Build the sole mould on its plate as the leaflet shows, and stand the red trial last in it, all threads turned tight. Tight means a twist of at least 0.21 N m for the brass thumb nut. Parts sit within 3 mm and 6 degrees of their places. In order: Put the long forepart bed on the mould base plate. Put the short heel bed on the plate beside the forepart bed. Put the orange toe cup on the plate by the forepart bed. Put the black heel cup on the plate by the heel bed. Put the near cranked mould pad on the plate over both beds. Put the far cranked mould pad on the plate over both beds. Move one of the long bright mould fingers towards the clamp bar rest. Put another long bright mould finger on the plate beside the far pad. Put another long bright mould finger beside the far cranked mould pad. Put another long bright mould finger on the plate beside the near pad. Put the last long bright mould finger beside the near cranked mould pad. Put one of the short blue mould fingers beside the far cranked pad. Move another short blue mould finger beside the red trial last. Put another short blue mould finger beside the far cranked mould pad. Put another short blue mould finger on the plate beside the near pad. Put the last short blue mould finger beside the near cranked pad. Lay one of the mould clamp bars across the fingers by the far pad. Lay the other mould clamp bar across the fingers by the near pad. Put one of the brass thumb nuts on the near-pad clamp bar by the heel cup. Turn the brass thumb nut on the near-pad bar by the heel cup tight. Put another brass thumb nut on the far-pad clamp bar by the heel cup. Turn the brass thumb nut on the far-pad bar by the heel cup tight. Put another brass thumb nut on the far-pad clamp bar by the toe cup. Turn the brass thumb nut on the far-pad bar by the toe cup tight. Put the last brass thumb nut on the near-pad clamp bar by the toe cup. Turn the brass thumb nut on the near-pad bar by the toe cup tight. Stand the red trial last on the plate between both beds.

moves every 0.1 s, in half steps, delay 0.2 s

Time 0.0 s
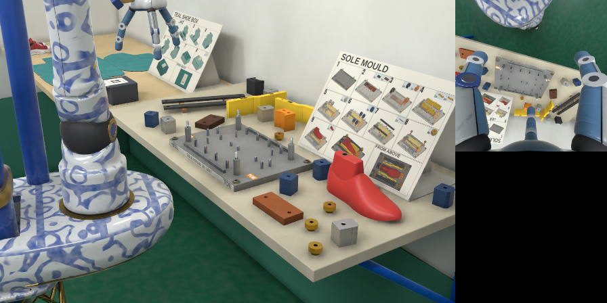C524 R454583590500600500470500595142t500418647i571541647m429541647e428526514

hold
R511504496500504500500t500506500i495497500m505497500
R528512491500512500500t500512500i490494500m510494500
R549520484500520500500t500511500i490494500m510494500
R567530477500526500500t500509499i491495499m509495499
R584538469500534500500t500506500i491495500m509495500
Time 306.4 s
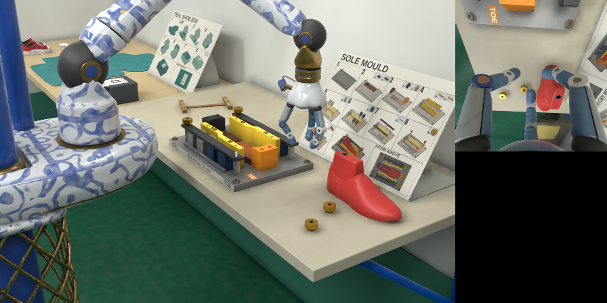C524 R548637565499600500598501519042t500471647i525515646m475514647e482537588

R535544418498458499500
R525562441
R514566465500496497500
R507556485
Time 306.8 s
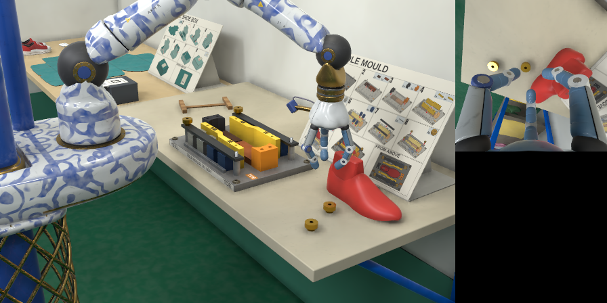C524 R556645545499600500586501551042t500471647i525515646m475514647e492547575

R501538498
R500516500
R500502500500500500500
hold
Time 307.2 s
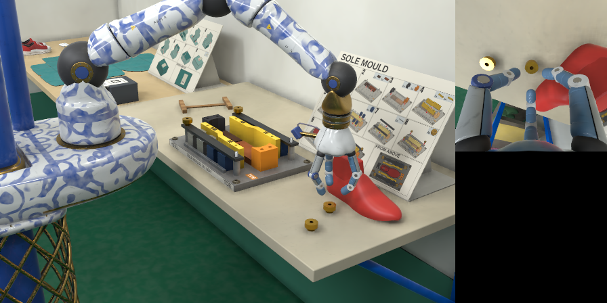C524 R557655542500600500586500551042t500471647i525515646m475514647e494552573

hold
R498516503
R495534506
R496540505498500499500
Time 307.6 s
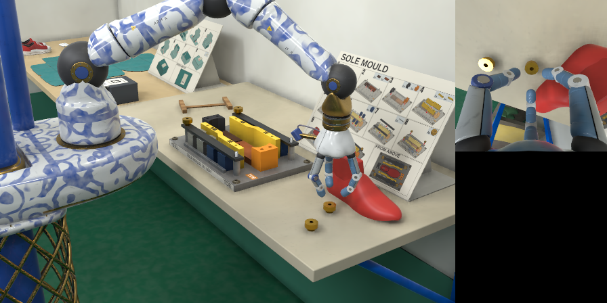C524 R558656542500600500586500551042t500471647i525515646m475514647e495552573

R498540503t500503500i499499500m502499500
R499530502t500509500i494496500m507496500
R500520500t500512500i491494500m510494500
R500510500t500512500i490494500m511494500
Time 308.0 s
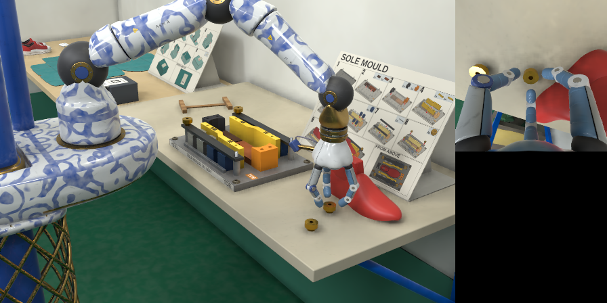C524 R557664543500600500586500551040t500473647i524514646m476514647e497556573

Rt500501500i494496500m501500500
Rt500503498i497498498m504498497
Rt500506496i492495495m509495494
R500498500t500509495i490495494m512494494
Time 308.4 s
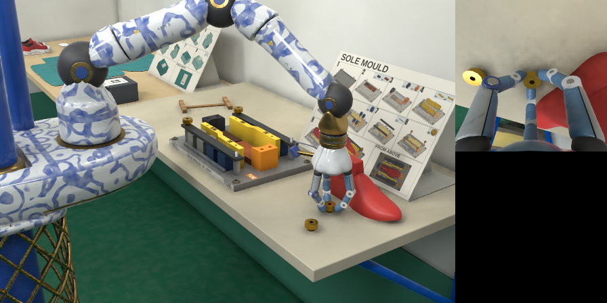C524 R557666543500600500586500551026t500480648i518511648m481511648e497557573

R500480500m510494495e495490506
R499460502500496500500e490478510
R497444508500478500500t500507497e482464507
R496432515500456500500t500508497i489494495m511494495e478454503
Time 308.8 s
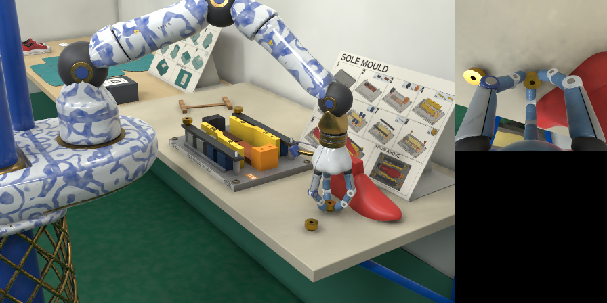C524 R557663543500600500586500552024t500482646i518511646m482510646e496554574

R492424527500432500500t500509496i488493493m513493494
R490422543500412500500t500510495i486492492m514492492
R486430557499404502500t500511495m515492492
R482442569499402502500
